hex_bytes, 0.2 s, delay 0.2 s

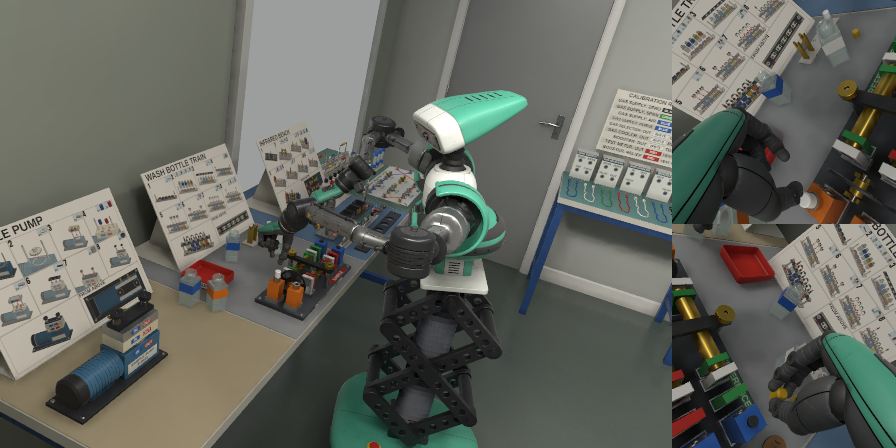R 68 742 1588, 0 100 1, -99 0 -15, 4, tips 15 36 124, 24 54 125, 6 56 125, -10 43 56, -22 41 51. L -40 747 1347, 0 100 0, 60 0 -80, 13, tips 16 -27 124, 15 -67 125, 7 -43 70, -10 -40 62, -22 -40 56. Base. Camera 882, 7 42 91, 99 -17 0

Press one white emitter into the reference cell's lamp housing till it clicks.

A027138927F6805A7EFFF80080080080080080080080080080080080080080080087D5727EA8167F7805DBD80080080080080080080080080080080180C800800800800800800
